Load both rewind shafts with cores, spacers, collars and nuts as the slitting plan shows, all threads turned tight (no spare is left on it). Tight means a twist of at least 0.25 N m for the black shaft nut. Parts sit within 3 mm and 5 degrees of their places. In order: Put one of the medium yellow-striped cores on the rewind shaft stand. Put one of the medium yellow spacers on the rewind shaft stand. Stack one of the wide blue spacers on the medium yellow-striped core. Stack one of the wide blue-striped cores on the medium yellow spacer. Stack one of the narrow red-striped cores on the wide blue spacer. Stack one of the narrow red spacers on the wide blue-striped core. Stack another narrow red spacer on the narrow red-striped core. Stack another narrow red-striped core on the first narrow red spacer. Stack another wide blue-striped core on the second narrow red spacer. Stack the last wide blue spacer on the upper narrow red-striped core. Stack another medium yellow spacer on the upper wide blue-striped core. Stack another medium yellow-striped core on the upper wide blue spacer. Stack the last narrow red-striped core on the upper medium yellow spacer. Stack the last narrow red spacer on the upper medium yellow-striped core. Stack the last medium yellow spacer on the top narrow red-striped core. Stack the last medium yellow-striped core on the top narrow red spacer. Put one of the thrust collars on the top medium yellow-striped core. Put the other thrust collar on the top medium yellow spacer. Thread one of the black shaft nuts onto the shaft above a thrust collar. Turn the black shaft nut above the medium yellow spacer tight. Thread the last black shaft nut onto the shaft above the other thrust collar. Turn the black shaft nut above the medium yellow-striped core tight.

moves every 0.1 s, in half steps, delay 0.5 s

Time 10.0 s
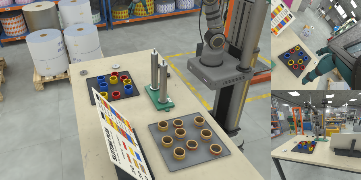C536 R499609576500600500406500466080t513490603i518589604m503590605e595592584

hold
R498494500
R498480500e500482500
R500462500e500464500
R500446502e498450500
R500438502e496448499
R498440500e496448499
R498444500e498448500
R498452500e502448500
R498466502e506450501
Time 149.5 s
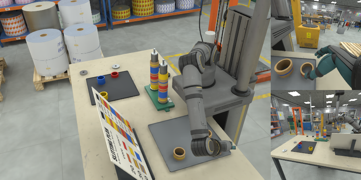C536 R575699416504579561600500493064t513501605i517578605m503578605e546620451

R501546526
R501550526t500501500i500498500m500497500
R501544524t500504500i500496500m500495500
R500532518i500496500m500495500
R498518512i500496500m500495500
Rt500503500i500496500m500495500
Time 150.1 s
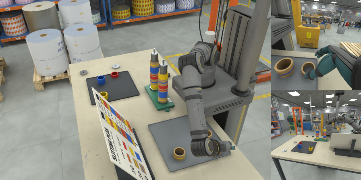C536 R575703418504579561600500493064t513501605i517578605m503578605e546620451

Rt500503500i500496500m500495500
Rt500503500i500496500m500495500
Rt500503500i500496500m500495500
R500500500t500503500i500495500m500495500
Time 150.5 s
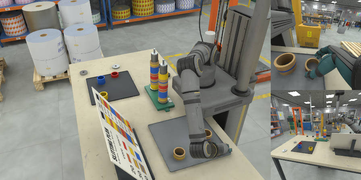C536 R575710421504579561600500493057t513504605i517574605m504573605e545623451

Rt500499500i500495500m500501500
Ri500495500m500501500
Ri500495500
Rt500503500i500498500m500499500
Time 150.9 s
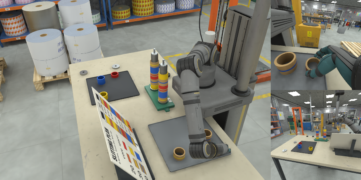C536 R575710422504579561600500493049t513507605i517570605m504568605e544623451

Rt500512499i500494499m500496499
Rt501521498i500490498m500493499
Rt501522497i500487497
R498494502t501522497i500485497m500492499
R497472504500502500500m500491499
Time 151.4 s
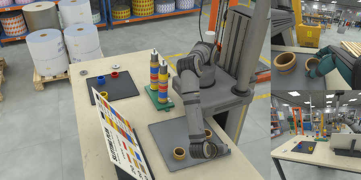C536 R575711422504579561600500493048t513505605i517564606m504567605e544624451

R493444505
R478416511500508500500m500492498e494430529
R463398519500514500500
R448392529500520500500
R439392536500522500500t502522496
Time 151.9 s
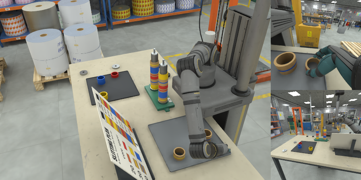C536 R575710422504579561600500493043t513509605i518563605m503565605e544624451

R434394540500524500500
R434394542502526498500
R434396544502528498500
R435396548502530498500
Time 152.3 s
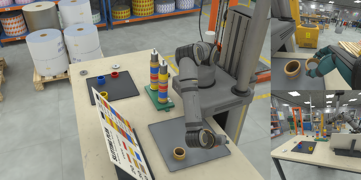C536 R571696423507579560599500488042t513508605i518563605m503564605e543613455

R437394548500530500500
R439394548500530500500
R446402545502528500500
R450412542502526498500
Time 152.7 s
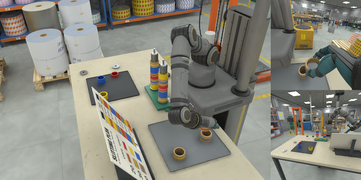C536 R561678430516579558596500473042t513508604i518563605m503564605e540598468

R461432535502522498500
R472452527500516498500
R484474516
hold
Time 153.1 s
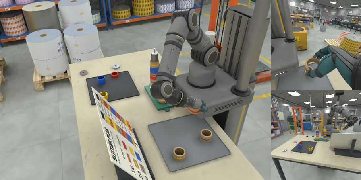C536 R550660438527580554590500456042t513508604i518563605m503564605e543587482

hold
R498500502502500500500
R500500502
hold
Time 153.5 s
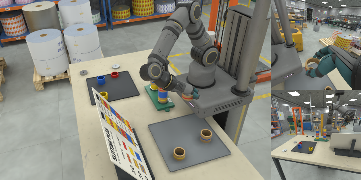C536 R544648443534579551583500445042t513508604i518563605m503564605e547582490

B500499500
B498493500
B493480500
B488466500
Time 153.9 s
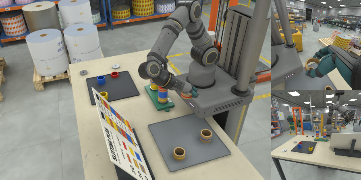C536 R544648444534579551583500444042t513508604i518563605m503564605e547581490

B485455500
B483447500
B481443500
B481444499
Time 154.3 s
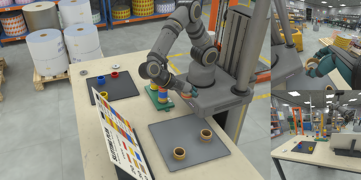C536 R544648445534579551583500444042t513508604i518563605m503564605e547581491

B483449499
B486458500
B490470500
B495484500
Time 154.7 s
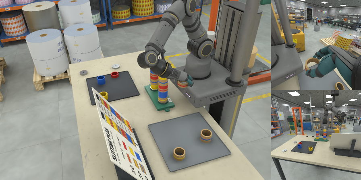C536 R543648467534579551583500444042t513508604i518563605m503564605e547581510

hold
hold
hold
hold
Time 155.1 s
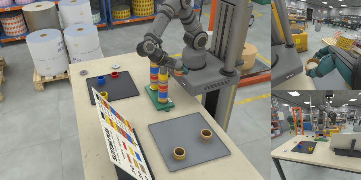C536 R543648489534579551583500444042t513508604i518563605m503564605e546581533

R497496506500502500500
R486486516500508500500
R471472533500518500500
R455456550500530500500
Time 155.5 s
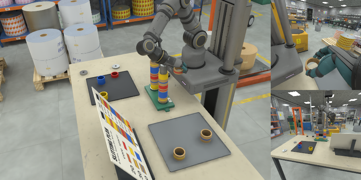C536 R543648490534579551583500444042t513508604i518563605m503564605e546581537

R443448563500538500500
R438454570500540500500
R436470572500536500500
R448488558500526500500
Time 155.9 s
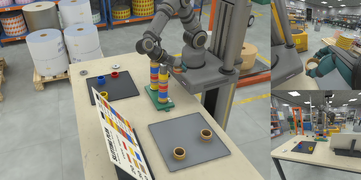C536 R542647492535579550582500442042t513508604i518563605m503564605e546581538

R462500541500516498500
R481504522
R490504511
hold
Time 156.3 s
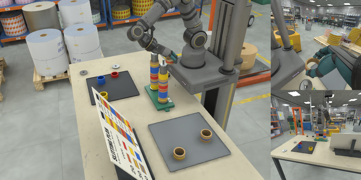C536 R533639502545579541567500426042t513508604i518563605m503564605e550578544

hold
hold
R498522500
R496546499i498485497m501492498
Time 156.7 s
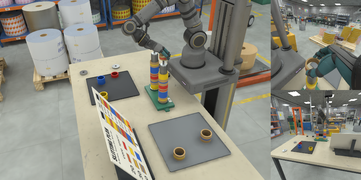C536 R527638508550579536560500420042t513508604i518563605m503564605e550577547

R496564499
R496568499
R498568500500500502500
R500566502
R500556502
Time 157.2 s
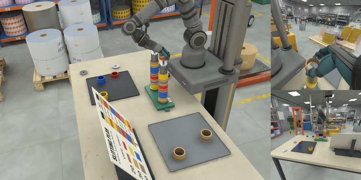C536 R527639509549579536560500420042t513508604i518563605m503564605e550577547

R498540502t501517498i500489497m501494498
R498522502t500506500i500496500m500498500
Rt500499500i500501500m500501500
Rt500499500i500501500m500501500
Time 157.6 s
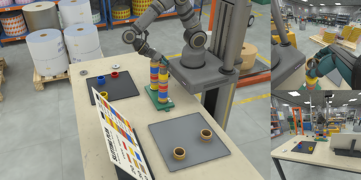C536 R526651508550579537560500420042t513508604i516563606m504564605e545580546

Rt500498500i500501500m500502500
Rt500498500i500502500m500502500
Rt500495500i500507500m500507500
Rt499492500i500514499m500511500
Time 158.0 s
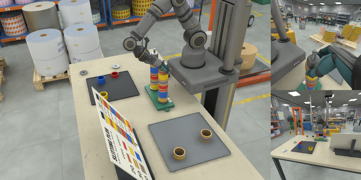C536 R526659508549579537560500420043t514508604i517563605m504565605e542581545

Rt499495500i501511500
Rt499499500
Ri501501500
hold
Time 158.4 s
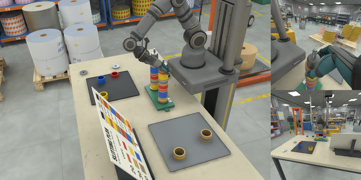C536 R526659508549579536560500420048t514505604i517566606m504567605e542581545

hold
hold
R473496488500504500500
R446494479500508500500
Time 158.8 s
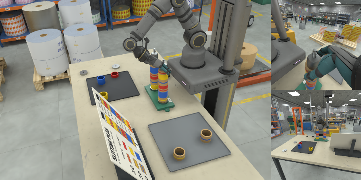C536 R526659508549579537560500420065t513500605i518578606m504578605e542581545

R418502493500522500500
R407514520500534500500
R407524548500544500500
R413528565500548500500
R418530574500548500500
R421532580500548500500
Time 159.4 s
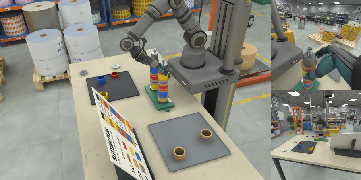C536 R521658506550579535557500418064t513501605i518577605m504578605e539583544

R422534584500548500500
R426534589500550500500
R427532593500548502500
R428534597500548502500
